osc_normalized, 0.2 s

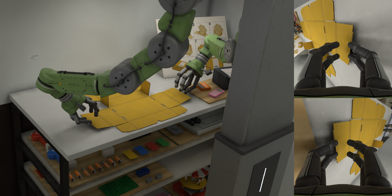R 470 -244 39, 0 66 -75, -1 75 66, 22, tips 18 -20 147, 18 18 147, -18 18 147, -18 -23 148. L 467 250 38, 1 -66 -75, -1 75 -66, 20, tips 18 19 147, 18 -17 146, -18 -17 146, -18 23 148. Base. Camera -706 965 826, 68 -58 -45, -62 -78 8

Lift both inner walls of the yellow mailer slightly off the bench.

[-0.003, 0.026, 0.059, 0.026, 0.003, 0.008, 0.71, 0.000, 0.000, 0.000, 0.000, 0.000, 0.000, 0.000, 0.000, 0.000, 0.000, 0.011, -0.006, 0.000, -0.032, 0.066, -0.030, 0.006, -0.010, 0.71, 0.000, 0.000, 0.000, 0.000, 0.000, 0.000, 0.000, 0.000, 0.000, 0.000, -0.010, -0.004, 0.000, 0.000, 0.000]
